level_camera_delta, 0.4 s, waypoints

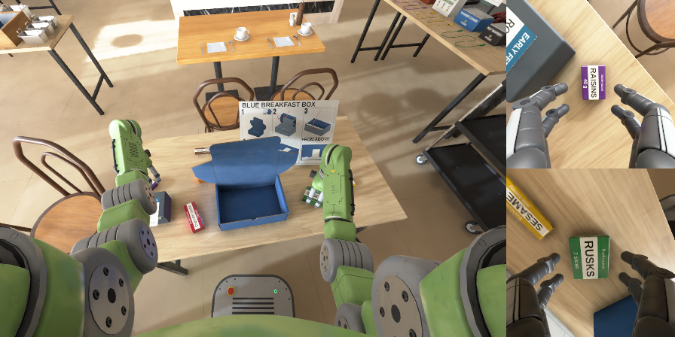R 264 768 377, 0 100 0, -43 0 -90, 90, tips 18 -53 147, 18 53 147, -18 53 147, -18 -53 147. L -455 755 437, -9 98 -17, -81 2 58, 68, tips 18 42 147, 18 -42 147, -18 -42 147, -18 42 147. Base. Head 0 57. Camera 820, 0 84 54, 100 0 0

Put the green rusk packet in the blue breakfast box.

R500500500500500500501t500499500i500500500m500500500r500500500 L491514499506494498500t500500500i500500500m500500500r500500500 B500500500 E500500
